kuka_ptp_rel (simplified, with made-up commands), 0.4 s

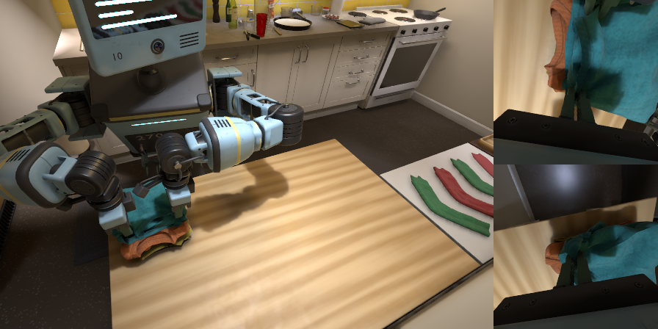R joints 132 31 -86 103 -80 95 -28, 498 -110 84, -3 3 -100, -98 -18 2, 7. L joints 137 21 -90 103 102 -85 2, 473 20 83, 0 -11 -99, -99 -17 2, 7. Torso joints 277. Base. Camera 915 73 648, -70 22 -68, 27 96 4

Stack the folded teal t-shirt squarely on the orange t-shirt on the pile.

R: PTP_REL {A1 -0.75, A2 -0.45, A3 -0.35, A4 -1.05, A5 0.14, A6 0.05, A7 -0.59}
L: PTP_REL {A1 -0.97, A2 0.01, A3 -0.21, A4 -0.51, A5 0.03, A6 0.27, A7 -0.55}
L: GRIP(4.8)
